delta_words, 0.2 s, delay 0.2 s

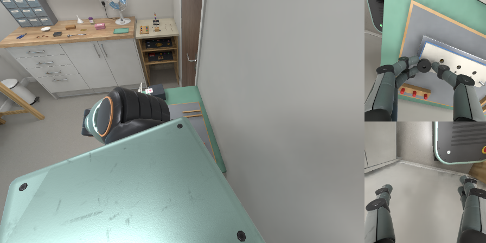R 234 1055 -257, 4 100 -2, -41 4 91, 126, tips 0 -75 146, 12 74 147, -12 74 147. L 5 745 328, 0 100 1, -43 -1 90, 24, tips 0 21 145, 12 -20 146, -12 -20 146. Base. Head 65 54. Camera 1682, 0 81 59, 100 0 0

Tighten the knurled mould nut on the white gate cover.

R right 0 L near 1 ccw 54 open 2t500501500i500499500m500500500 B500500500
